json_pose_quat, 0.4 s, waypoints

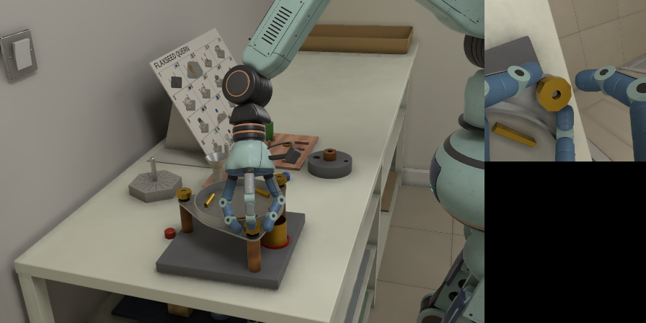R 395 432 127, -18 52 -83, 69 67 27, 38, tips 0 -32 146, 17 9 143, -26 15 147. Base. Camera 87 1248 647, 33 -85 -41, -94 -34 -5
{"arm": {"position": [0.395, 0.432, 0.127], "rotation": [0.184, -0.343, -0.894, -0.221], "gripper": 0.038, "thumb": [0.000, -0.032, 0.146], "index": [0.017, 0.009, 0.143], "middle": [-0.026, 0.015, 0.147]}, "base": [0.000, 0.000, 0.000]}

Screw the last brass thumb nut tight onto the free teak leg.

{"arm": {"position": [0.394, 0.431, 0.141], "rotation": [0.172, -0.336, -0.902, -0.208], "gripper": 0.043, "thumb": [0.000, -0.028, 0.147], "index": [0.024, 0.014, 0.146], "middle": [-0.024, 0.014, 0.147]}}
